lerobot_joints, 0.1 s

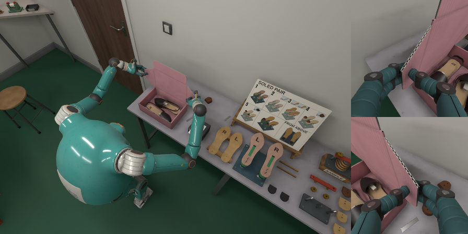R joints 51 42 2 99 -115 76 -105, 629 -224 218, 62 55 -56, 66 -75 -1, 0, tips 0 -8 144, 12 6 145, -12 12 147. L joints 56 33 5 95 -120 82 -110, 642 181 226, 59 -60 -55, -71 -70 0, 0, tips 0 6 145, 12 -7 146, -12 -14 147. Torso joints 450. Base. Camera -90 -584 1213, 45 31 -84, 55 -83 -2
{"right_j1.pos": 51.1, "right_j2.pos": 42.4, "right_j3.pos": 2.5, "right_j4.pos": 98.6, "right_j5.pos": -114.7, "right_j6.pos": 76.4, "right_j7.pos": -104.9, "right_grip.pos": 0, "right_thumb_x.pos": 0.0, "right_thumb_y.pos": -7.8, "right_thumb_z.pos": 144.5, "right_index_x.pos": 11.5, "right_index_y.pos": 5.5, "right_index_z.pos": 145.1, "right_middle_x.pos": -11.5, "right_middle_y.pos": 12.5, "right_middle_z.pos": 146.9, "left_j1.pos": 56.4, "left_j2.pos": 33.0, "left_j3.pos": 4.9, "left_j4.pos": 95.3, "left_j5.pos": -120.0, "left_j6.pos": 82.1, "left_j7.pos": -109.8, "left_grip.pos": 0, "left_thumb_x.pos": 0.0, "left_thumb_y.pos": 6.0, "left_thumb_z.pos": 144.7, "left_index_x.pos": 11.5, "left_index_y.pos": -6.7, "left_index_z.pos": 146.2, "left_middle_x.pos": -11.5, "left_middle_y.pos": -13.6, "left_middle_z.pos": 147.4, "t1.pos": 449.9, "forward.pos": 0.0, "left.pos": 0.0, "turn_left.pos": 0.0}

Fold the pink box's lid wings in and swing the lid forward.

{"right_j1.pos": 48.4, "right_j2.pos": 41.1, "right_j3.pos": 0.7, "right_j4.pos": 108.2, "right_j5.pos": -125.4, "right_j6.pos": 76.5, "right_j7.pos": -90.5, "right_grip.pos": 0, "right_thumb_x.pos": 0.0, "right_thumb_y.pos": 4.9, "right_thumb_z.pos": 138.7, "right_index_x.pos": 11.5, "right_index_y.pos": -2.5, "right_index_z.pos": 141.2, "right_middle_x.pos": -11.5, "right_middle_y.pos": -0.7, "right_middle_z.pos": 141.4, "left_j1.pos": 53.4, "left_j2.pos": 31.4, "left_j3.pos": 2.8, "left_j4.pos": 105.2, "left_j5.pos": -129.7, "left_j6.pos": 82.6, "left_j7.pos": -96.7, "left_grip.pos": 0, "left_thumb_x.pos": 0.0, "left_thumb_y.pos": -7.3, "left_thumb_z.pos": 138.2, "left_index_x.pos": 11.5, "left_index_y.pos": 2.4, "left_index_z.pos": 141.9, "left_middle_x.pos": -11.5, "left_middle_y.pos": 2.1, "left_middle_z.pos": 141.2, "t1.pos": 449.7, "forward.pos": 0.0, "left.pos": 0.1, "turn_left.pos": 0.0}
